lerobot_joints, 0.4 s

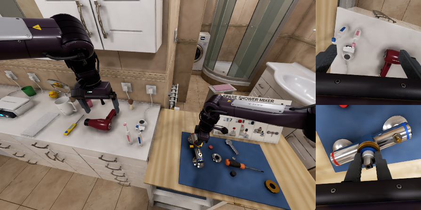R joints 94 42 -117 89 -66 3 65, 510 -245 123, 0 0 -100, -95 31 0, 22. L joints 144 35 -133 101 -76 39 144, 486 225 401, 0 0 -100, 0 100 0, 110. Torso joints 835. Base. Camera 141 -1 733, 75 0 -66, 0 -100 0
{"right_j1.pos": 94.1, "right_j2.pos": 42.3, "right_j3.pos": -116.7, "right_j4.pos": 89.0, "right_j5.pos": -65.9, "right_j6.pos": 3.5, "right_j7.pos": 64.6, "right_grip.pos": 20, "left_j1.pos": 143.5, "left_j2.pos": 35.4, "left_j3.pos": -133.0, "left_j4.pos": 100.9, "left_j5.pos": -75.9, "left_j6.pos": 39.1, "left_j7.pos": 144.1, "left_grip.pos": 100, "t1.pos": 834.6, "forward.pos": 0.0, "left.pos": 0.0, "turn_left.pos": 0.0}

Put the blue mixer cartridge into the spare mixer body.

{"right_j1.pos": 94.2, "right_j2.pos": 42.6, "right_j3.pos": -116.7, "right_j4.pos": 89.4, "right_j5.pos": -65.7, "right_j6.pos": 3.1, "right_j7.pos": 64.7, "right_grip.pos": 65, "left_j1.pos": 143.5, "left_j2.pos": 35.4, "left_j3.pos": -133.0, "left_j4.pos": 100.9, "left_j5.pos": -75.9, "left_j6.pos": 39.0, "left_j7.pos": 144.1, "left_grip.pos": 100, "t1.pos": 834.7, "forward.pos": -0.1, "left.pos": -0.2, "turn_left.pos": 0.0}
